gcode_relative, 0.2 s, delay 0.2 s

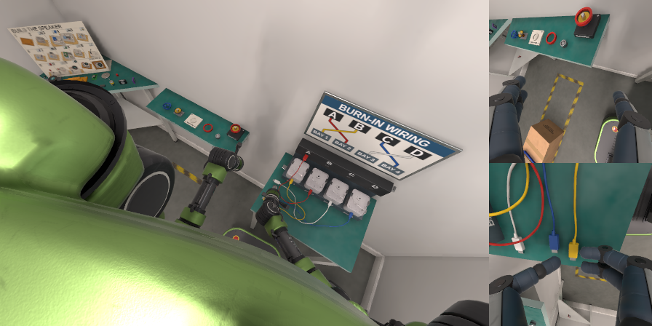R 363 36 42, 18 9 -98, -98 -2 -19, 25, tips 0 -22 130, 12 21 130, -12 21 130. L 416 291 181, 37 51 -77, 19 -86 -48, 126, tips 0 75 145, 12 -74 147, -12 -74 147. Base. Camera 86 29 998, 38 20 -90, 46 -89 0

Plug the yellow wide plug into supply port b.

T1 G91 G1 X-0.3 Y0.8 Z-9.6 A-1.8 B2.5 C0.5 S25.5
